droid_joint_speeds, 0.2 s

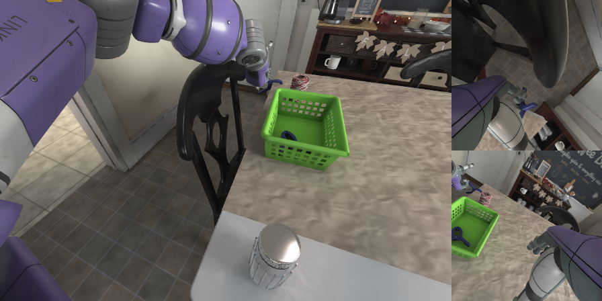R joints 144 41 -57 120 -102 112 -109, 520 -117 211, 0 0 -100, 100 0 0, 96, tips 15 -12 123, 21 106 124, 4 106 125, -13 107 122. L joints 156 29 -135 67 73 -30 -125, 861 270 80, 100 0 -3, 3 -13 99, 96, tips 15 13 123, 24 -106 124, 7 -106 126, -10 -40 66. Torso joints 109. Camera 251 43 310, 61 38 -70, 52 -85 0

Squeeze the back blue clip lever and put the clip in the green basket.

[0.00, 0.01, 0.00, 0.01, 0.00, -0.01, 0.00, 0.00, 0.000, 0.000, 0.000, 0.000, 0.000, 0.000, 0.000, 0.000, 0.000, 0.000, 0.000, 0.000, -0.27, -0.07, 0.48, -0.52, 0.45, -0.22, -0.82, 0.00, 0.000, 0.000, 0.000, 0.000, 0.000, 0.000, 0.000, 0.000, 0.000, 0.000, 0.000, 0.000, 0.001]
